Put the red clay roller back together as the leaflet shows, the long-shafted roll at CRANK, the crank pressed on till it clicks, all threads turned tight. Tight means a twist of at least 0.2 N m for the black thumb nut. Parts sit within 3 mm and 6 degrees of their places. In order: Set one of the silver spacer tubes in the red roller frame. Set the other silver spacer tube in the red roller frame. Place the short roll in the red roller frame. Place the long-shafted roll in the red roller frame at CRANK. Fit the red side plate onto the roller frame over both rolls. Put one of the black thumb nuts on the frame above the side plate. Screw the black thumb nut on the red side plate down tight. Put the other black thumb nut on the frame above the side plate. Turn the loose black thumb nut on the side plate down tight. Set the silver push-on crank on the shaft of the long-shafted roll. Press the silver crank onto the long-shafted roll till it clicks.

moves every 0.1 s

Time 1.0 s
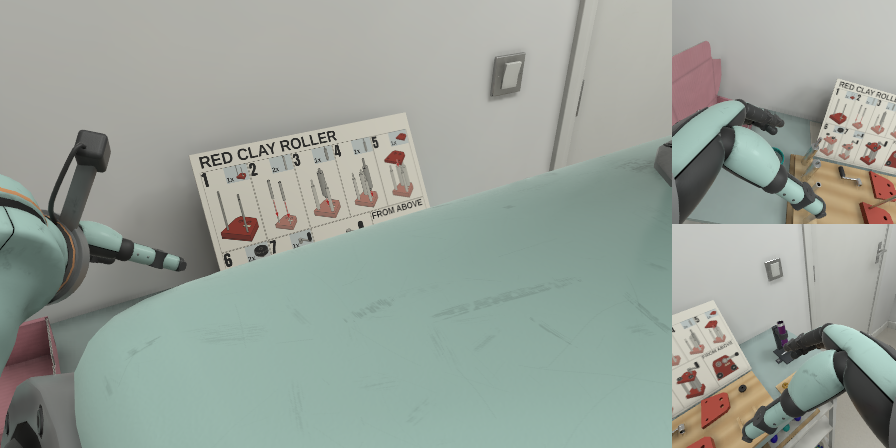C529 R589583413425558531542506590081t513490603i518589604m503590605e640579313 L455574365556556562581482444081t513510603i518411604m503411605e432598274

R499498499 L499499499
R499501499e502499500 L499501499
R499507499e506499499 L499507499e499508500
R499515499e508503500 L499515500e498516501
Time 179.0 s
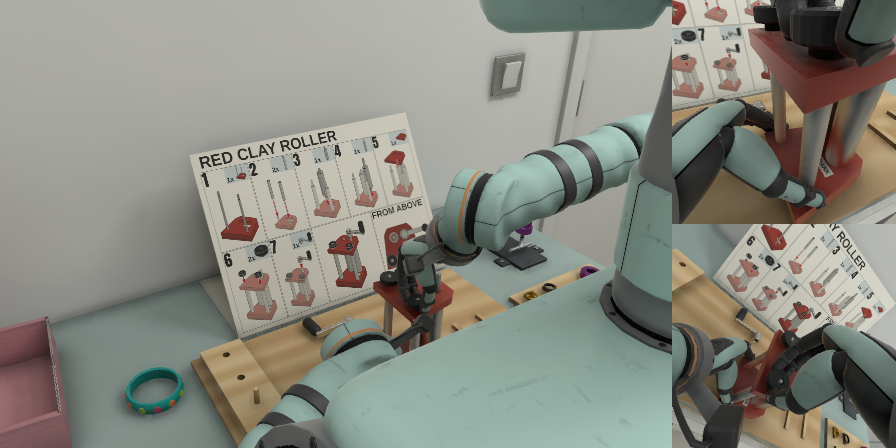C529 R525619410500600500464500593018t508523604i518552604m504556605e602564415 L521649418559574534552498414076t515506604i520419607m506416607e466623321

Rt512522493
R501498500t512521493i499491497
R501498499t505510498i499496499m500495499
Rt499500500i499500500m500501500
Rt499499500i499501500
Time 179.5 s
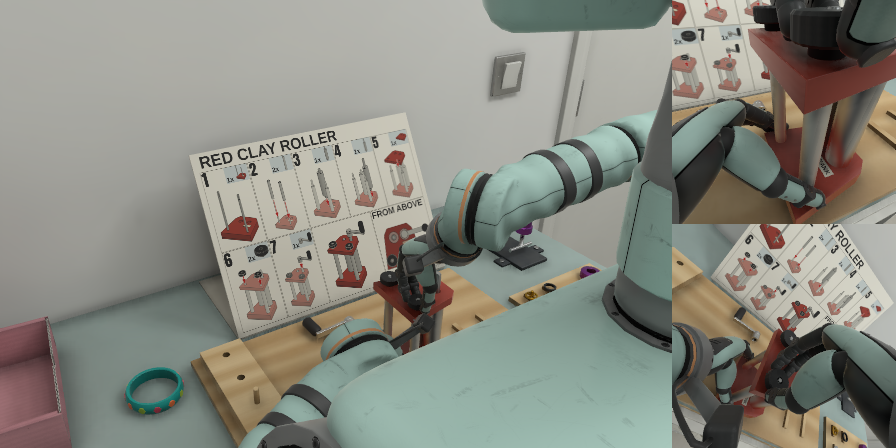C529 R525618410500600500464500593019t508523604i519553605m503556606e602564415 L521649418559574534552498414076t515506604i520419607m506416607e466623321

Rt500498500i500501500m500502500
Rt501498500i500502500m500502500
Rt501497500i500503500m500503500 Lt494454496
Rt502495500i499507500m500504500
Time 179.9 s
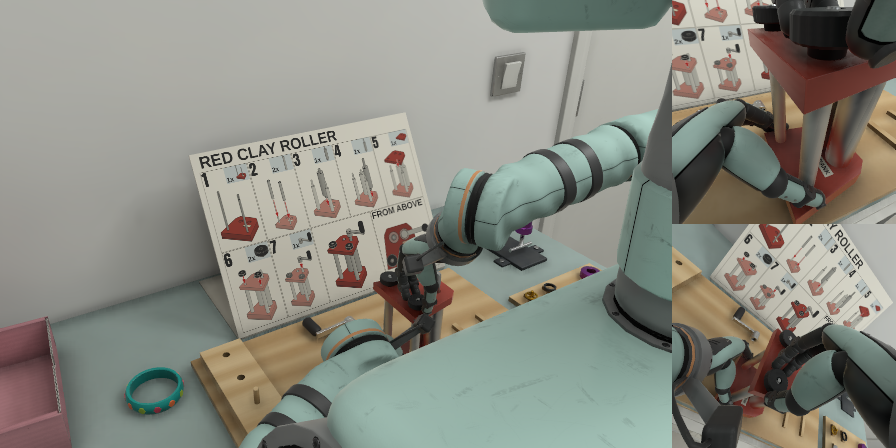C529 R525618410500600500465500594025t508520604i519556605m503559606e602564415 L521649418559574534552498414076t515506604i520419607m506416607e466623321

Rt503496500i499508500
Rt503498500i499504500m500502499
Rt503499500
Rt502500500
R500499498
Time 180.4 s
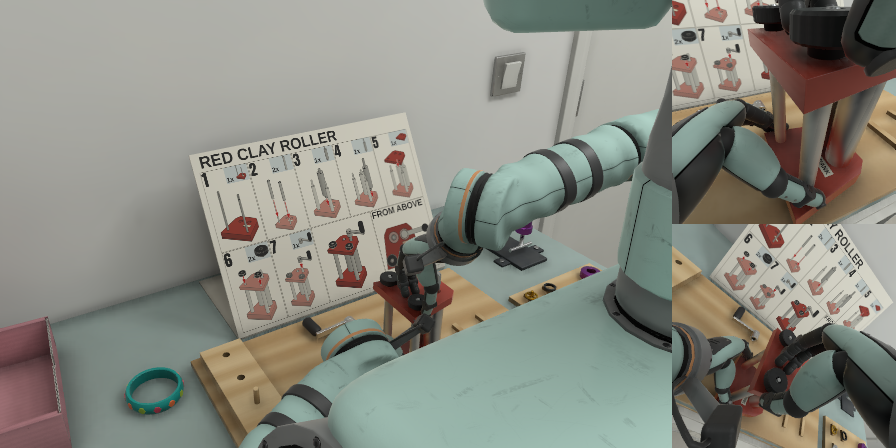C529 R525618410500600500465500594033t512517604i518562605m503562605e602564415 L521649418559574534552498414076t515506604i520419607m506416607e466623321

hold
hold
R499499499500488500500
R499499499500470500500
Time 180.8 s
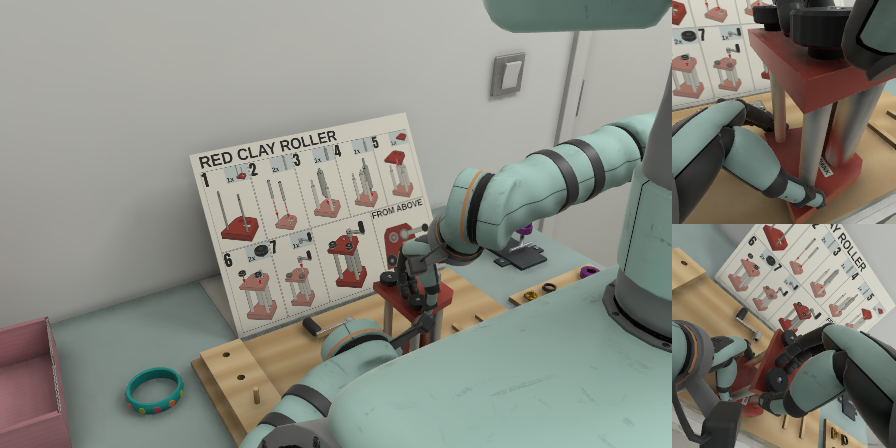C529 R525618410500600500458500591033t512516604i518562605m503562605e604564415 L521649418559574534552498414076t515506604i520419607m506416607e466623321

R501498498500458500500
R501498498499454500500
R500499499499454500500
R500498500500454501500
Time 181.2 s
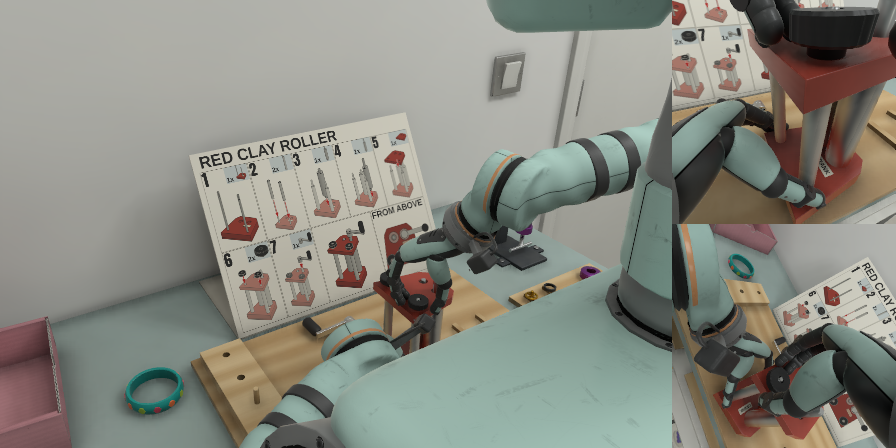C529 R526619409502600500411502545033t512516604i518562605m503562605e618561410 L521649418559574534552498414076t515506604i520419607m506416607e466623321

R500498500500454501500
R500498500499455501500
R499498501499455501500t500505500i500495500m500496500
R499498500499455501500
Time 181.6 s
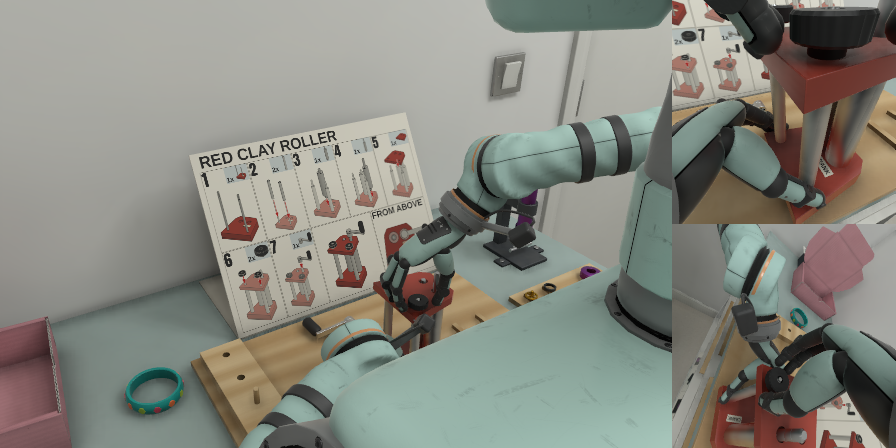C529 R526619410501600501403502477031t512517604i518561605m503561605e618560410 L521649418559574534552498414076t515506604i520419607m506416607e466623321

R498497499499466501500i500495500m500496500
R498498498499485501500t500504500i500495500m500496500
R499499499500508500500t500499500i500495500m500496500
R500499499500528499500i500495500m500496500
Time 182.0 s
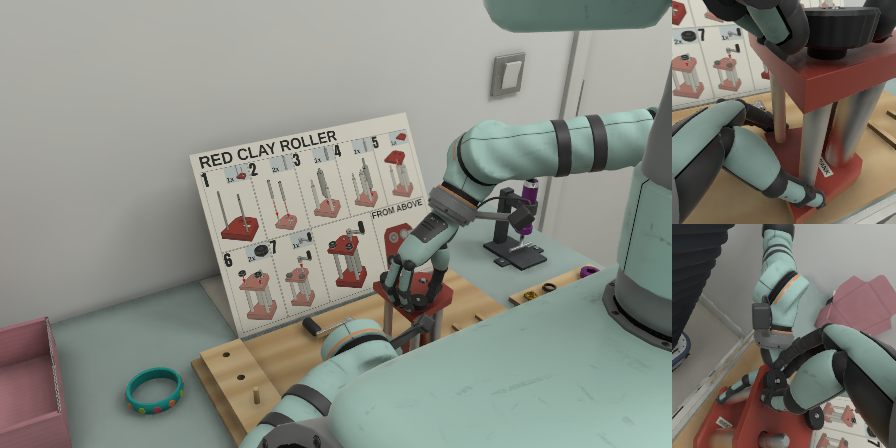C529 R526618410500600500410500456023t512520605i518555606m503556605e615562411 L521649418559574534552498414076t515506604i520419607m506416607e466623321

R500499499500538500500i499500500m500495500
R500499499501540500500m500498500
R500499498501540500500t501513497i499491497m500497498
R500499499500541500500t503525492i499483494m501493496
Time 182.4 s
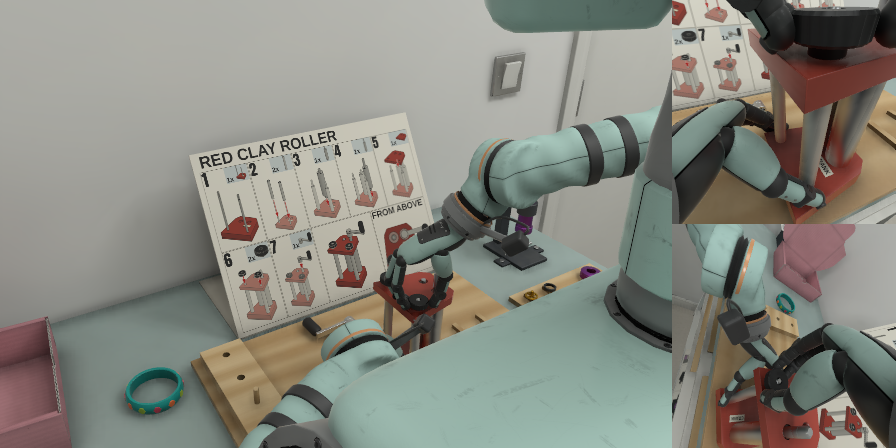C529 R525618409501600500401501513021t512521604i517554605m503555606e619557409 L521649418559574534552498414076t515506604i520419607m506416607e466623321

R500498500500541500500t504531487i499478491m501489495
R500498501501541500500t505528488m500488495
R500498501502531501500t508528488i500481492m500487495
R500498502502514500500t512529488
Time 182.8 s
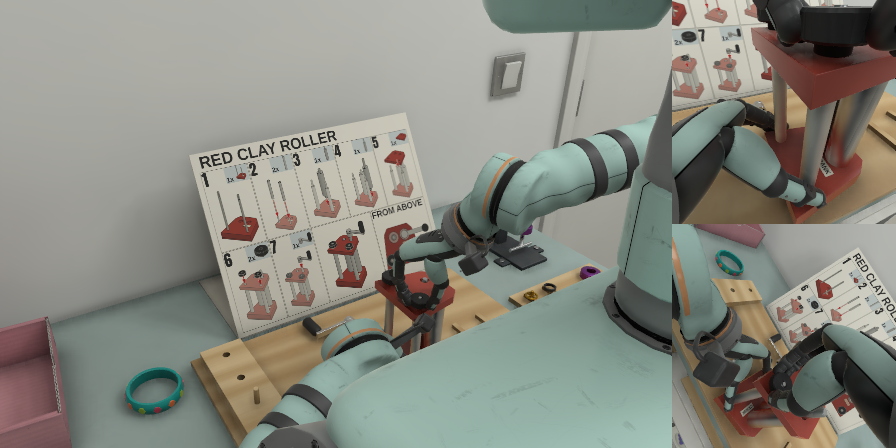C529 R525618409500600500423500563017t504523603i515550604m503556605e615561411 L521649418559573534552498414076t516505604i520419607m506416607e466623321

Ri501484493
Rt514530488
R500499499500500500500
Rt515530487
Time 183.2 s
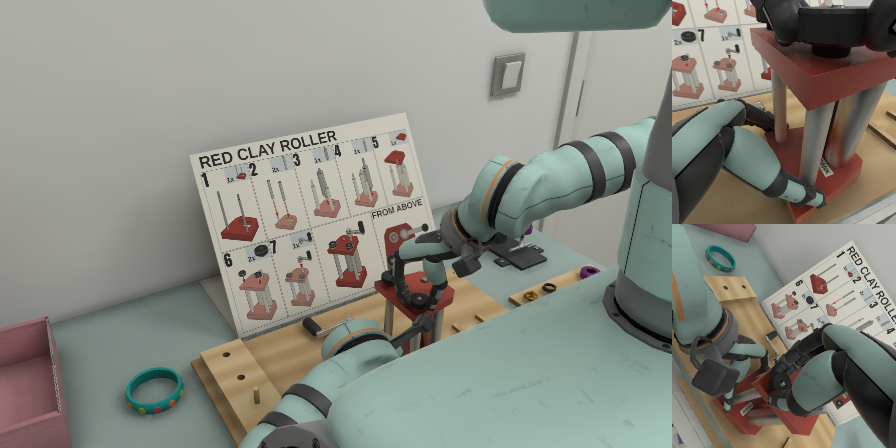C529 R525618409500600500424500565017t505523603i516550604m504556605e614561411 L521649418559574534552498414076t516505604i520419607m506416607e466623321

hold
hold
Rt516530487
R502498501t510518495i500491497m500492497
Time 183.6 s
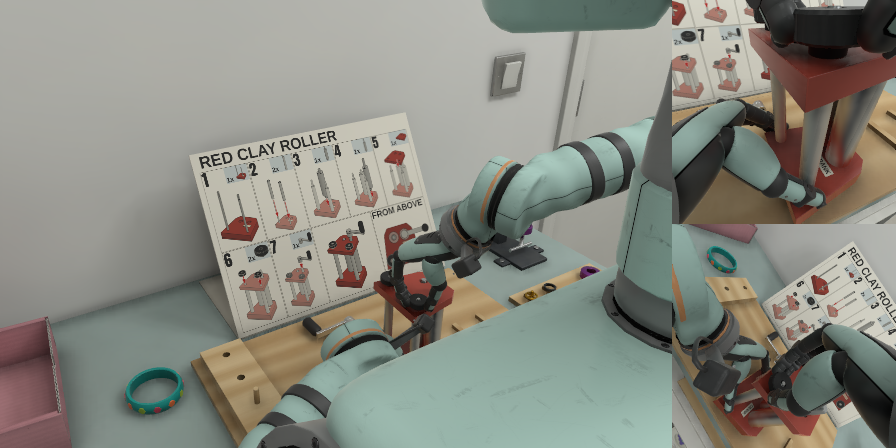C529 R524619409500600500424500565017t506523603i516550604m504556605e614561411 L521649418559574534552498414076t516505604i520419607m506416607e466623321

R503498502500502499500t501502500i500499500m500499500
R503498503t499499500i500501500m500501500
Rt500498500m500501500
R502499502501501500500t501498500i499501500m500502500
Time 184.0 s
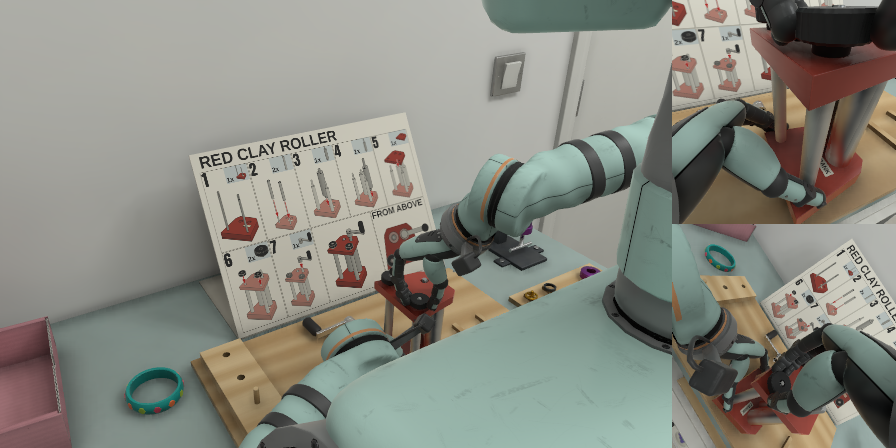C529 R525618409500600499425501566021t505521604i517552605m504558606e614561411 L521649418559574534552498414076t516505604i520419607m506416607e466623321

Rt501498500i499502500m500502500
Rt503495500i499508500m500506500
Rt505496500i500509499m499503499
Rt505497501i501509500
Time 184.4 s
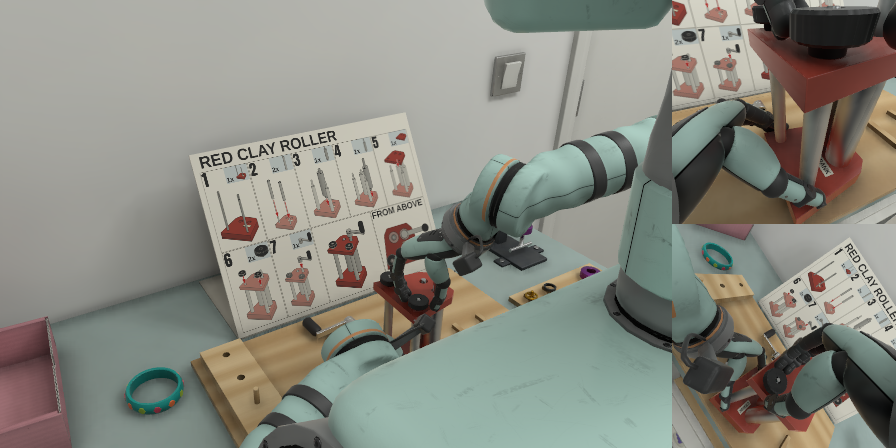C529 R526618410500600500425500566031t508517604i516559605m504562605e615561411 L521649418559574534552498414076t516505604i520419607m506416607e466623321

Rt504500501i501503500m499500500
hold
Rt502501500
hold
R500499500
